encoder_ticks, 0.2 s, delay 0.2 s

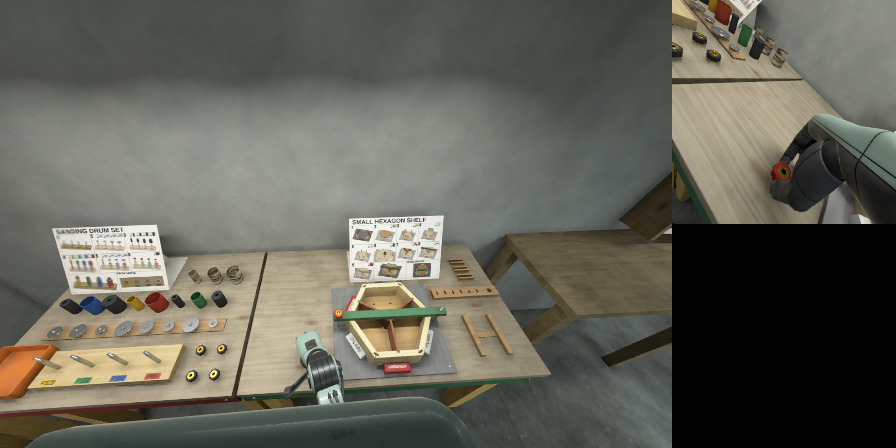R joints -104 -17 117 3 -63 -6, -43 362 20, 0 1 -100, -33 94 1, 11, tips 19 35 148, 21 78 149, 8 52 84, -13 48 74. Torso joints 755. Base. Head 86 42. Camera 36 83 902, 5 74 -67, 100 -7 0
862,1854,3377,2088,1337,1981,11,19,35,148,21,78,149,8,52,84,-13,48,74,755,0,0,2048,3026,2526

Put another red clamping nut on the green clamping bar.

902,1858,3441,2097,1267,1967,0,21,48,145,22,65,146,9,52,77,-13,50,70,755,0,0,2048,3026,2526
